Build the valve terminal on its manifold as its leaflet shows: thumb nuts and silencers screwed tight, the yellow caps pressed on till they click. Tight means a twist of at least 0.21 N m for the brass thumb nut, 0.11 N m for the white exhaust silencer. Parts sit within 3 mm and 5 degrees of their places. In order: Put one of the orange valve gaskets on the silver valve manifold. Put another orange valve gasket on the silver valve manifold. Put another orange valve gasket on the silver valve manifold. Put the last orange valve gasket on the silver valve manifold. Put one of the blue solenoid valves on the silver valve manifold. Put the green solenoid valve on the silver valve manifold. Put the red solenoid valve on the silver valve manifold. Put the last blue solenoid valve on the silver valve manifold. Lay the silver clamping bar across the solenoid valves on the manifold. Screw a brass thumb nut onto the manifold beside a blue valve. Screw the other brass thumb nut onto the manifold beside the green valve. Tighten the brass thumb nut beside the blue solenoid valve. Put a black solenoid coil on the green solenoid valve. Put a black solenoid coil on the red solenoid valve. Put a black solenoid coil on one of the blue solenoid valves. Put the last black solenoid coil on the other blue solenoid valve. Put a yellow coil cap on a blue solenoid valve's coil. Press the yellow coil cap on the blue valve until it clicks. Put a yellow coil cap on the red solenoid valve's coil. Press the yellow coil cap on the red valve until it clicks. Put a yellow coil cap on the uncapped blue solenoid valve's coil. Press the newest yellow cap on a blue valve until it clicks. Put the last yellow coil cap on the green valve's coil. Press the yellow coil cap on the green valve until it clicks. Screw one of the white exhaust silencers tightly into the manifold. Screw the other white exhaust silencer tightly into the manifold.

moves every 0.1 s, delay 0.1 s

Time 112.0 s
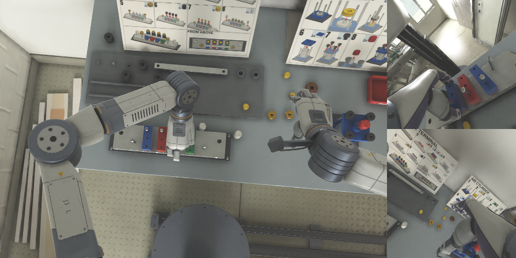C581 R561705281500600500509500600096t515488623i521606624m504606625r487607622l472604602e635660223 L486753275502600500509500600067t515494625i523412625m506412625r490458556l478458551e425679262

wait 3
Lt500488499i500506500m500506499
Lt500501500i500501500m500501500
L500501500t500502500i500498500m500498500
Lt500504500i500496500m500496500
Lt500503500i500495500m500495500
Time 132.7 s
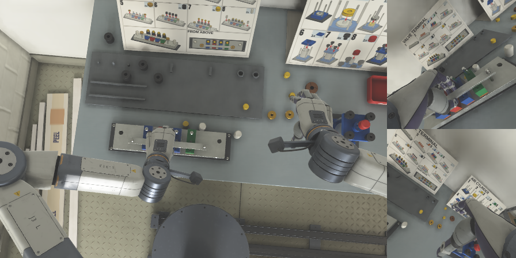C581 R561705281500600500509500600096t515488623i521606624m504606625r487607622l472604602e635659223 L480749272499600506491506401013t514468624i524440625m505440625r490457556l478458551e401670249

hold
hold
L500500500
Lt501486496i499507498m500506498
Lt500497499i500502499m500502499
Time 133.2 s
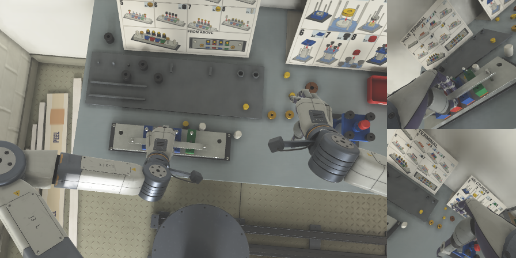C581 R561705281500600500509500600096t515488623i521606624m504606625r487607622l472604602e635659223 L480749272499600506490505401013t514468624i523440625m505440625r490457556l478458551e401670250

L500499500t500502500i500498500m500499500
Lt500503500i500496500m500496500
Lt500503500i500496500m500496500
hold
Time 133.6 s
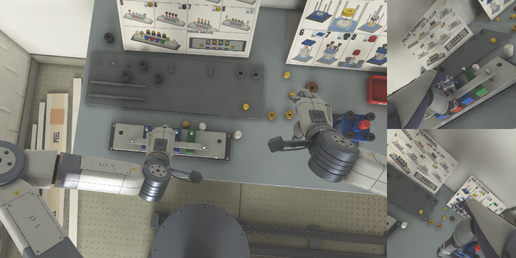C581 R561705281500600500509500600096t515488623i521606624m504606625r487607622l472604602e635659223 L480749272499600505490505401018t514471624i524438625m505438625r490457556l478458551e401670249

L500498500t500501500i500498500m500498500r500501501l500501501
L500492500
L500483500
L500470500r500500502l501500502
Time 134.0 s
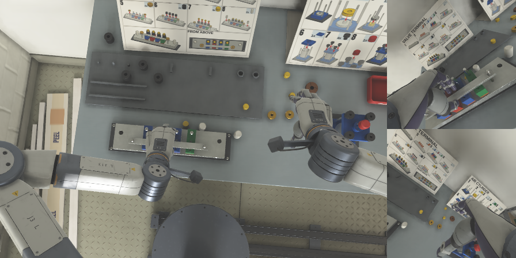C581 R561705281500600500509500600096t515488623i521606624m504606625r487607622l472604602e635659223 L480747272499600506490505401022t514472624i524435625m505435625r490458557l478459552e401669249

L500463500r500500504l501501504
L500466500t501500500i500499500m501499500r500501503l501501503
L500477500r501503504l501502503
L500489500r500502504l501501503
